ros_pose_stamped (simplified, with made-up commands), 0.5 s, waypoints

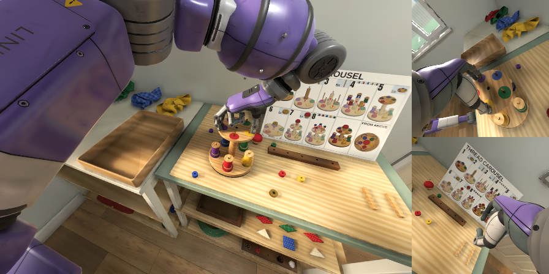R 534 -345 231, 0 0 -100, 99 17 0, 12, tips 17 28 106, 18 66 108, 6 43 74, -10 40 66. L 520 47 178, 1 1 -100, 12 -99 -1, 80, tips 15 0 125, 24 -95 126, 6 -96 126, -10 -43 56. Base. Head 20 43. Camera 190 28 436, 69 24 -68, 33 -94 0
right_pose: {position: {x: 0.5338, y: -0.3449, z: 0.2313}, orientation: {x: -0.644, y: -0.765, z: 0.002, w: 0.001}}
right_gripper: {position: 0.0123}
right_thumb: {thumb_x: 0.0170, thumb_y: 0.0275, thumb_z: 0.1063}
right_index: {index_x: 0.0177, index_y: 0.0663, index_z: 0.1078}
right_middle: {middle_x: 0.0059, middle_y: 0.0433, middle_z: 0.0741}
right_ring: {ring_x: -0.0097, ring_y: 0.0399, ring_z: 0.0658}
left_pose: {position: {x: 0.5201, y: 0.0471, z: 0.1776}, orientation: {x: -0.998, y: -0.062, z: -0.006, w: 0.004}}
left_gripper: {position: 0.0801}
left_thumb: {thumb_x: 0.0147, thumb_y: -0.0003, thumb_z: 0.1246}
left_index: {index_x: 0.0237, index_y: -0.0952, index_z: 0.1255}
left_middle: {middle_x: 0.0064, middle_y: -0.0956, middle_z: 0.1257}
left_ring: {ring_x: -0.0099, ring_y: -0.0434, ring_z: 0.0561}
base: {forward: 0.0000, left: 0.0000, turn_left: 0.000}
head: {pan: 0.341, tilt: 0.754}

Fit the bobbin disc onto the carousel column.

right_pose: {position: {x: 0.5337, y: -0.3449, z: 0.2314}, orientation: {x: -0.644, y: -0.765, z: 0.002, w: 0.001}}
right_gripper: {position: 0.0124}
right_thumb: {thumb_x: 0.0169, thumb_y: 0.0273, thumb_z: 0.1063}
right_index: {index_x: 0.0169, index_y: 0.0664, index_z: 0.1077}
right_middle: {middle_x: 0.0059, middle_y: 0.0434, middle_z: 0.0743}
right_ring: {ring_x: -0.0098, ring_y: 0.0399, ring_z: 0.0659}
left_pose: {position: {x: 0.5200, y: 0.0469, z: 0.1643}, orientation: {x: -0.998, y: -0.062, z: -0.005, w: 0.001}}
left_gripper: {position: 0.0654}
left_thumb: {thumb_x: 0.0155, thumb_y: -0.0110, thumb_z: 0.1254}
left_index: {index_x: 0.0230, index_y: -0.0895, index_z: 0.1263}
left_middle: {middle_x: 0.0065, middle_y: -0.0899, middle_z: 0.1255}
left_ring: {ring_x: -0.0099, ring_y: -0.0435, ring_z: 0.0560}
base: {forward: 0.0000, left: -0.0002, turn_left: 0.000}
